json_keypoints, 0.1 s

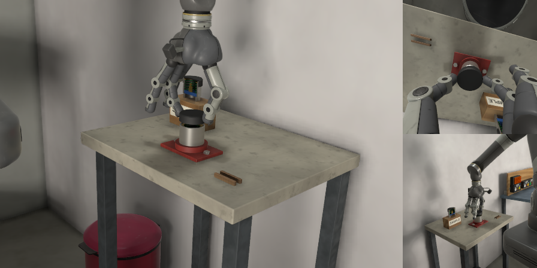R 533 -18 893, 0 0 -100, -35 94 0, 54, tips 0 -40 176, 30 95 176, 0 38 178, -30 95 176. Base. Camera -20 -857 1187, 54 78 -33, 83 -55 4
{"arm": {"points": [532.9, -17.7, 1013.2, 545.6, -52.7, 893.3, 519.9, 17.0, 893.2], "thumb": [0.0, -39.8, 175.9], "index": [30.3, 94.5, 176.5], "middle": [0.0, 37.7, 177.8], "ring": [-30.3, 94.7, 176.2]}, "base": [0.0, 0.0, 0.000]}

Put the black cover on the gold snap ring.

{"arm": {"points": [533.3, -16.6, 1009.9, 543.5, -44.8, 889.9, 522.8, 11.3, 889.9], "thumb": [0.0, -34.3, 175.0], "index": [30.3, 94.7, 176.2], "middle": [0.0, 28.3, 176.2], "ring": [-30.3, 94.4, 176.3]}}
